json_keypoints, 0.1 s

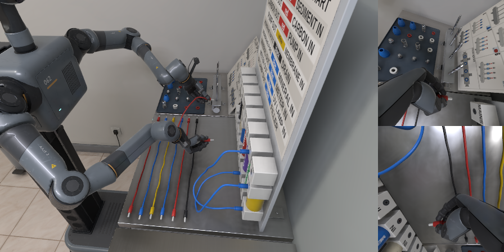R 636 30 84, 78 60 -17, -18 -4 -98, 5, tips 15 38 122, 25 59 124, 6 58 124, -13 53 121. L 632 277 130, 76 -27 -59, 22 -74 63, 4, tips 16 -38 123, 25 -59 125, 6 -58 125, -13 -50 120. Base. Camera 664 -667 791, -10 74 -67, 99 11 -3
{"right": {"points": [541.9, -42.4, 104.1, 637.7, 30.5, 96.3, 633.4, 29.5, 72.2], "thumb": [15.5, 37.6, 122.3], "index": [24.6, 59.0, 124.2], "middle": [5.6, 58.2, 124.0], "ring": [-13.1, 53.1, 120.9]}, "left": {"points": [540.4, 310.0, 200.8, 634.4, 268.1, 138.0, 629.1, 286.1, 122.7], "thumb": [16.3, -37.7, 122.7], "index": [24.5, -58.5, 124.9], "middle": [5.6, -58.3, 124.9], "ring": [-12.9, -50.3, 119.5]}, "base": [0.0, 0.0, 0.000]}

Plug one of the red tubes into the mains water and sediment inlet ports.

{"right": {"points": [585.9, -36.6, 104.3, 681.6, 35.7, 93.8, 677.9, 35.0, 74.1], "thumb": [18.6, 55.3, 115.5], "index": [23.6, 47.9, 120.1], "middle": [5.6, 52.2, 121.3], "ring": [-13.2, 53.0, 120.9]}, "left": {"points": [583.6, 305.8, 197.0, 677.8, 265.7, 133.6, 673.4, 280.5, 120.9], "thumb": [19.6, -56.0, 115.7], "index": [23.5, -46.7, 120.4], "middle": [5.6, -51.6, 121.7], "ring": [-13.1, -50.9, 120.2]}, "base": [0.1, 0.0, 0.000]}
